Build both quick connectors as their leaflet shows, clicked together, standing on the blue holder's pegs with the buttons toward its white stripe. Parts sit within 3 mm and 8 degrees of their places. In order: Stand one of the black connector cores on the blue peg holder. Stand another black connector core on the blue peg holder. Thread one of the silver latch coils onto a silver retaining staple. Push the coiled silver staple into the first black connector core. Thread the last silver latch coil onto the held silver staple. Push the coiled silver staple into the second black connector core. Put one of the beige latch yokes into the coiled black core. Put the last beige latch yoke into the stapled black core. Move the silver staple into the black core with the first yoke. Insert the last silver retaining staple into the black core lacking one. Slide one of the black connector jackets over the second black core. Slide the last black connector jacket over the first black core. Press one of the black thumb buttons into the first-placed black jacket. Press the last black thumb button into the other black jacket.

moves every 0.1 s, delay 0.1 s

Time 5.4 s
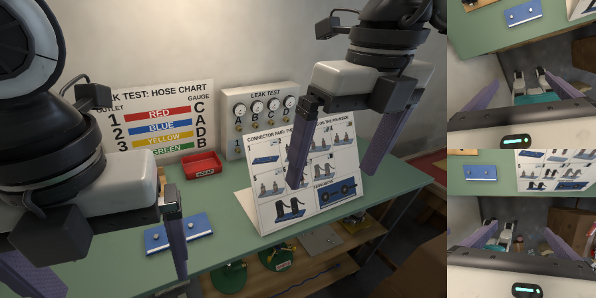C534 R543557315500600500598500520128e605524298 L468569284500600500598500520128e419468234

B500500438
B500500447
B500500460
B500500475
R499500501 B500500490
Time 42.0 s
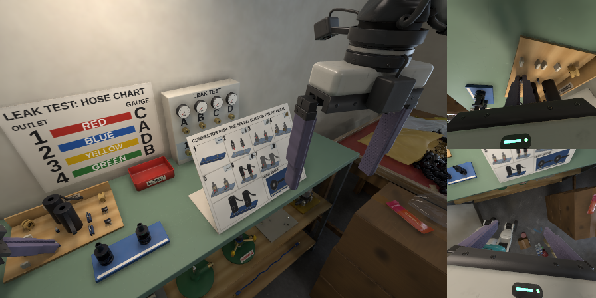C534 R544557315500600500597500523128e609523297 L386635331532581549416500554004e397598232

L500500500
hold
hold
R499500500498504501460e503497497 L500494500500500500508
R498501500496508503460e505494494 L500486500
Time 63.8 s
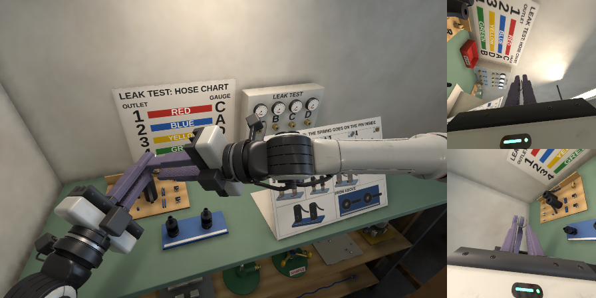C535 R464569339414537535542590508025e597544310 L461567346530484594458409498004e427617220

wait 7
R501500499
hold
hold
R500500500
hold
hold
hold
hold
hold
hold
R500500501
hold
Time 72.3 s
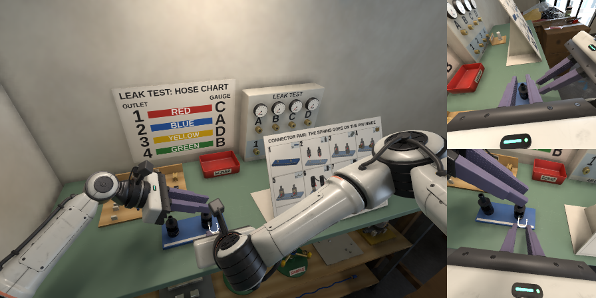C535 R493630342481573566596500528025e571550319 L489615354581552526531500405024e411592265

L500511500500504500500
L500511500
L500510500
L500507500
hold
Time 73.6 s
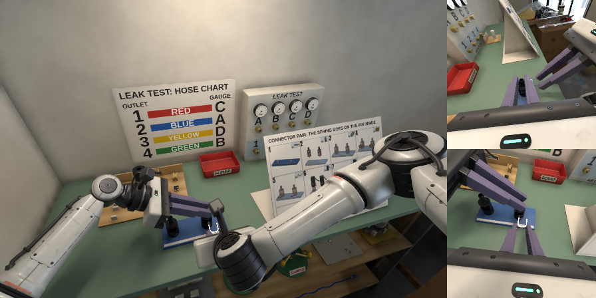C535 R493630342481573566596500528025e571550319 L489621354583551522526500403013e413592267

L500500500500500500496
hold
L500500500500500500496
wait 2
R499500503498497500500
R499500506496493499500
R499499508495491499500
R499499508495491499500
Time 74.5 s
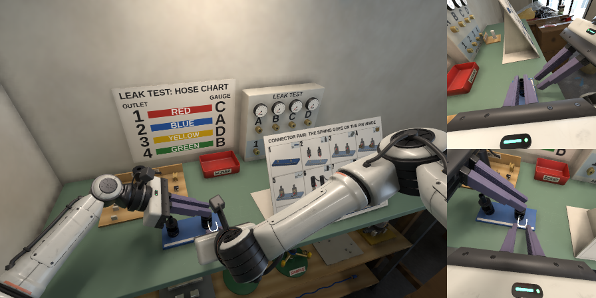C535 R493630344478575562594500534025e575547318 L489621354583551522526500403012e413592267

R499500509496494499500
R498500509498497500500
R498500507500499500500
R499500505
R499500504
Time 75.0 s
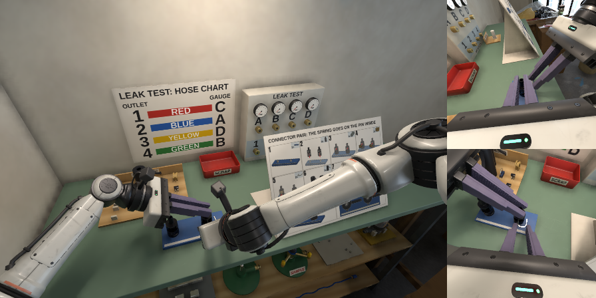C535 R492630348474578556591501542025e577545318 L489621354583551522526500403012e413592267

R499500503
R499500502
R499500502
hold
hold
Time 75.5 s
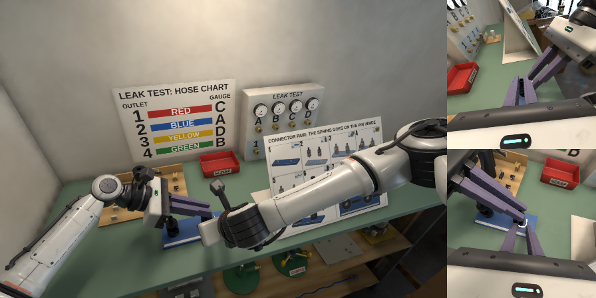C535 R492630349474578557591501541025e577545318 L489621354583552522526500403012e413592267

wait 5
R500500501500499500500
hold
R501500502
hold
R500500501500499500500
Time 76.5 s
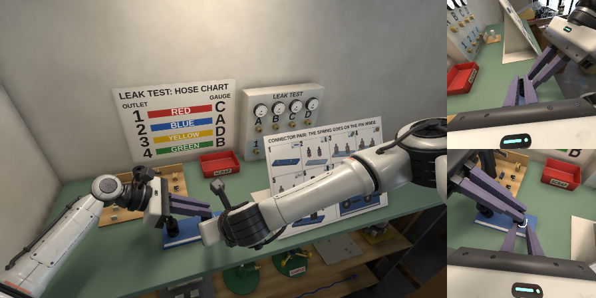C535 R492630350473578556591501542025e577544318 L489621354583552522526500403012e413592267

hold
R500499501500498500500
R500499501500498500500
R500500500500498500500
R500501500500497500500
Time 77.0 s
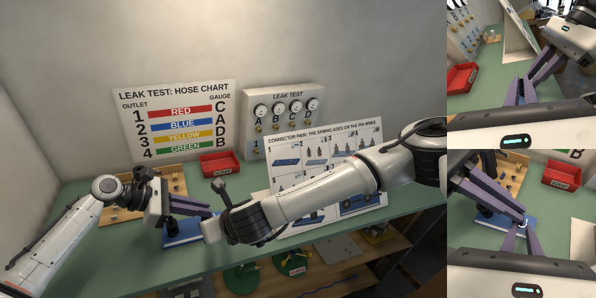C535 R492630350472578556589501545025e578544318 L489621354583551522526500403012e413592267

R500500500500497500500
R501500501500497500500
R501500501500497500500
R500500501500497500500
R500500500500497500500
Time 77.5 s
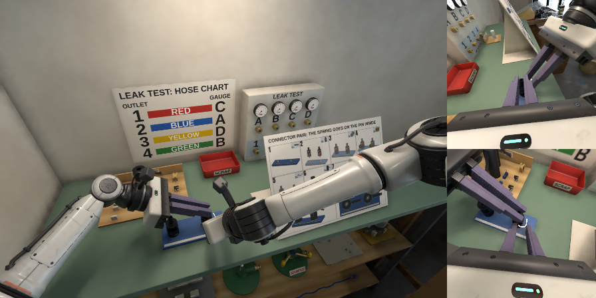C535 R492630351469578554587501549025e580543317 L489621354583552522526500403012e413592267

hold
R500500500500499500500
hold
hold
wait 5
R500500501500499500500
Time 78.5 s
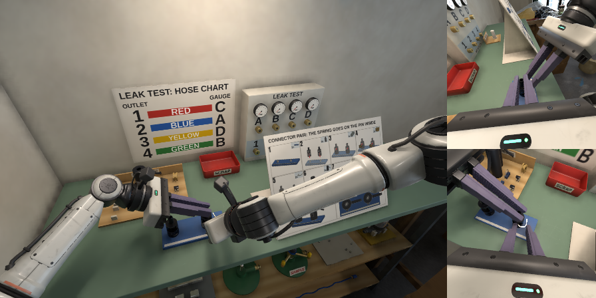C535 R492630351467578553585500552025e581543317 L489621354583552522526500403012e413592267

hold
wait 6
R500500501
hold
hold
hold
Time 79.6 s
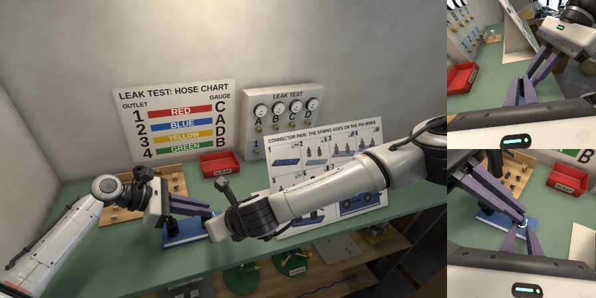C535 R492630351467578553585500553025e581543317 L489621354583552522526500403012e413592267

R500500501
hold
hold
hold
hold
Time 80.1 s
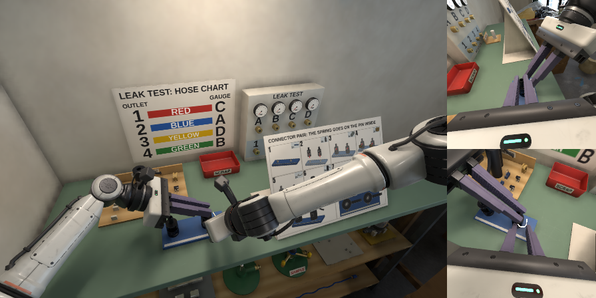C535 R492630352467578553585500553025e581543317 L489621354583552522526500403012e413592267

R500500500500501500500
R499500499499502500500
R499500499499502500500
R500499499499503499500
hold
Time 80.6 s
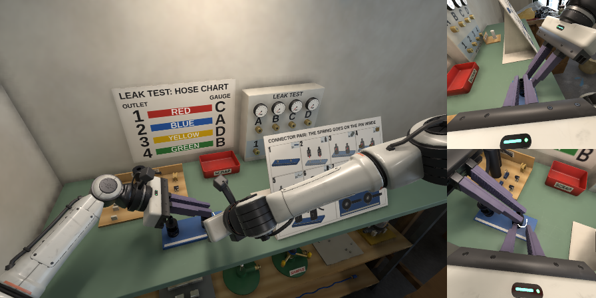C535 R492630351469579553587501550025e580543317 L489621354583552522526500403012e413592267

R499500500500503500500
R499500500500503500500
R500500499499503500500
R500500499499503500500
hold
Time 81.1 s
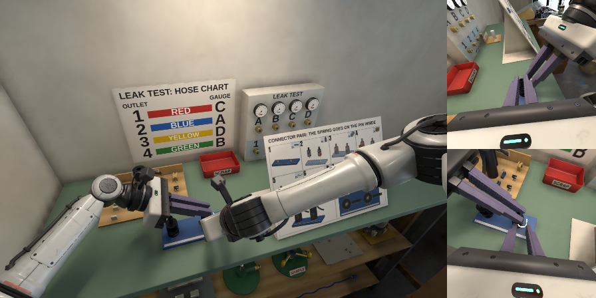C535 R492630351472580554589501545025e578543318 L489621354583552522526500403012e413592267

R499500500499502499500
R499500499499503499500
R499499499500503500500
R500500499500503500500
R500500500499503500500
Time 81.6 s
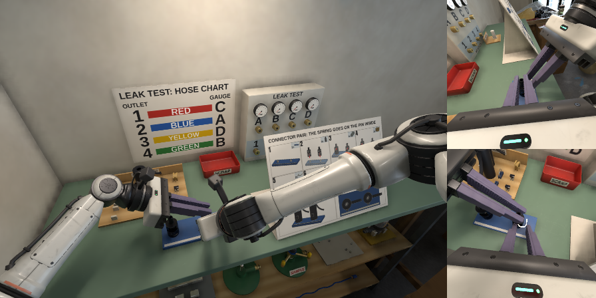C535 R492630351475580554591501540025e576543318 L489621354583551522526500403012e413592267

R500500500499503499500
hold
R500500499500502500500
hold
R500500500500501500500
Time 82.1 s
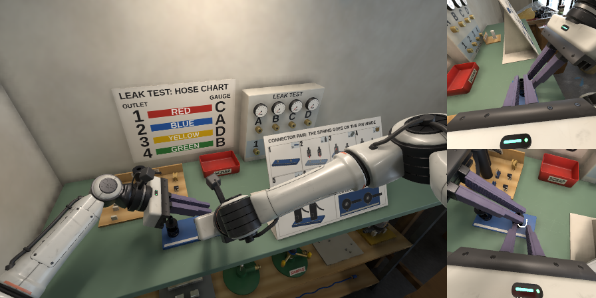C535 R491630350478581554593501537025e574543319 L489621354583551522526500403012e413592267

hold
hold
hold
R500500500499499500500
R500500500499498500500
R500499501500497500500
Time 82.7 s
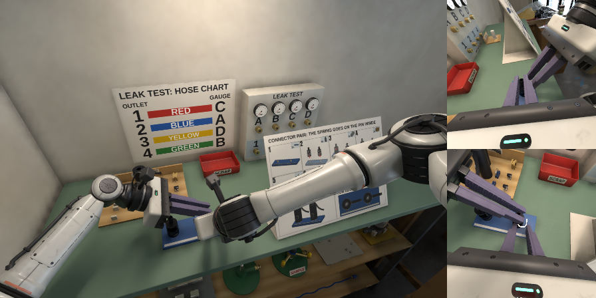C535 R491630350478581554593501537025e574543319 L489621354583551522526500403012e413592267

R501500501500497500500
R501500501500497500500
R500500500500497500500
R500500500499497500500
R501500501499497499500
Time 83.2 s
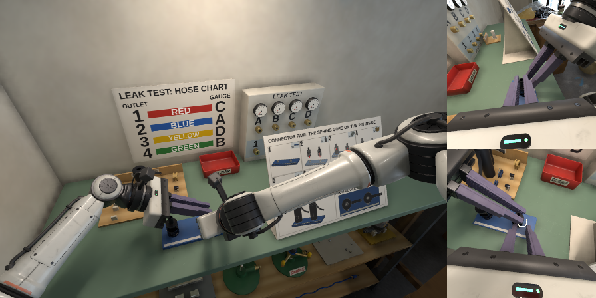C535 R492630351475581552591501542025e576542318 L489621354583551522526500403012e413592267

R501500501500497499500
R500500500500497500500
R500500500500497500500
R501500500499497500500
R501500501499497500500
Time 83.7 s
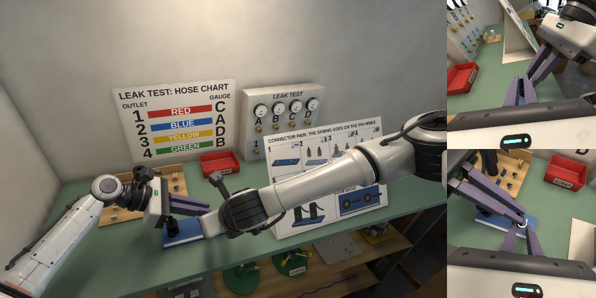C535 R492630351473582550588500548025e578541318 L489621354583551522526500403012e413592267

R500499501500498500500
R500500500500498500500
hold
R501500500500499500500
R501500499500499500500
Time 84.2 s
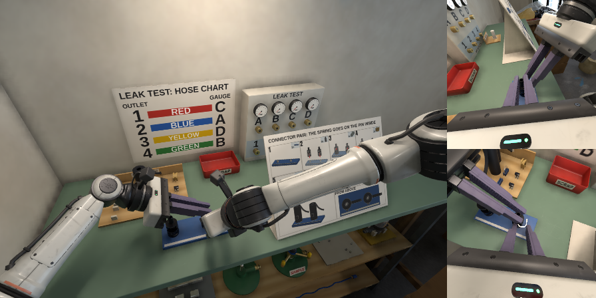C535 R492630351471582548586501551025e579541317 L489621354583552522526500403012e413592267

R501500499500499500500
R500500499500499500500
hold
R500500500
hold
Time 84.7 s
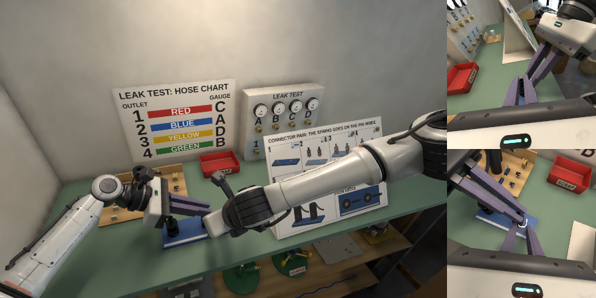C535 R492630351470582548585501552025e580541317 L489621354583551522526500403012e413592267

hold
hold
hold
R500500500500501500500
R500500500500502500500
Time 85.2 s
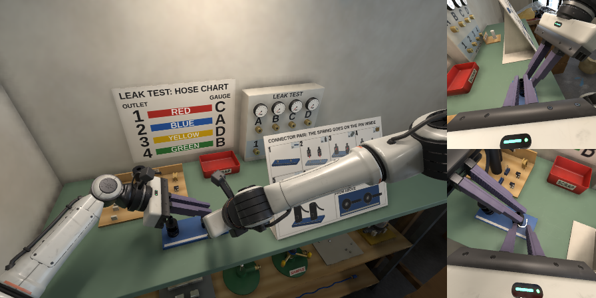C535 R492630351470582548585501552025e580541317 L489621354583551522526500403012e413592267

hold
R500500500500501500500
R500500500500502500500
hold
R500500500500501500500
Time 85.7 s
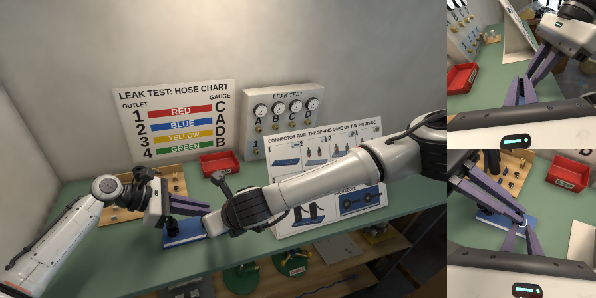C535 R492630351472582549587501549025e579541318 L489621354583551522526500403012e413592267

hold
R500500501
hold
R499500501
hold
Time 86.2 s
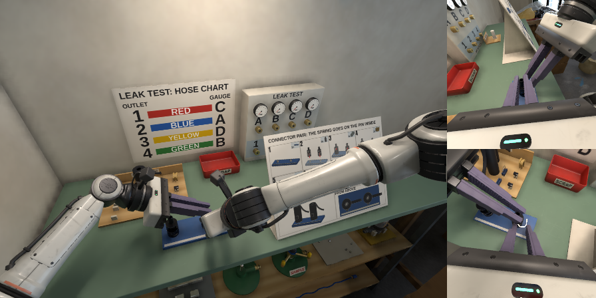C535 R492630351472582549587501549025e579541318 L489621354583551522526500403012e413592267

R500500500
R500500500500499500500
hold
R501500500500498500500
hold
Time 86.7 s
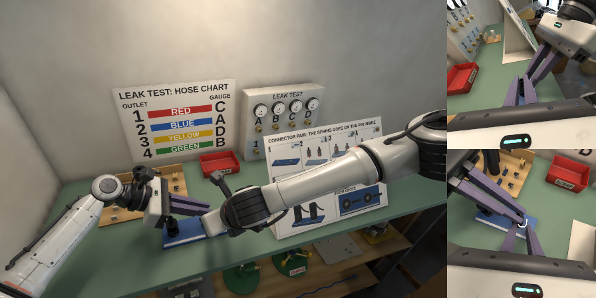C535 R492630351471582549587501550025e579541318 L489621354583551522526500403012e413592267

R501500501500498500500
R500500501
R500500500500498500500
R500500500
R500500500500498500500
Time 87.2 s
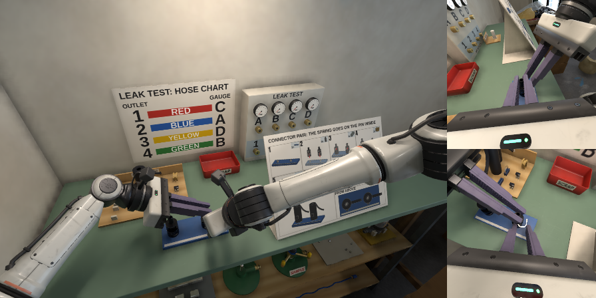C535 R492630351470582548585501553025e580541317 L489621354583551522526500403012e413592267

hold
R500500500500499500500
R501500500500499500500
R501500500500499500500
R501500500500499500500
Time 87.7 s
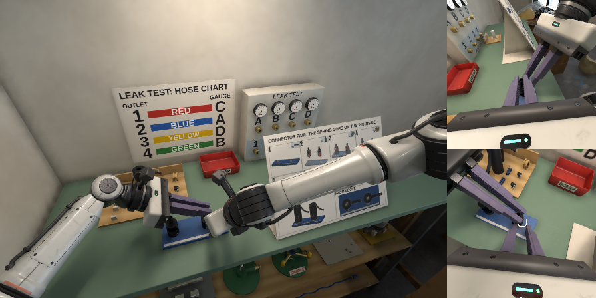C535 R492630351468582547583501555025e581540317 L489621354583551522526500403012e413592267

R501500500500499500500
hold
hold
hold
hold
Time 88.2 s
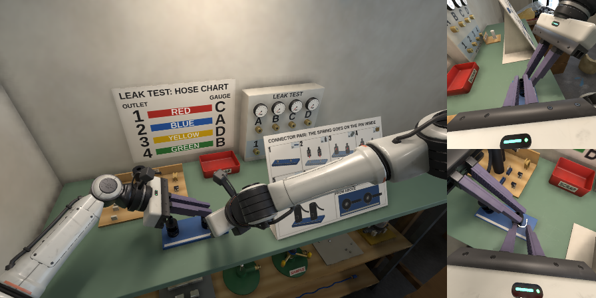C535 R493630351468582546583501556025e581540317 L489621354583551522526500403012e413592267

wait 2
R500500499500501500500
R499500499500502500500
R499500499500503500500
R500500500500503500500
R499500500500503500500
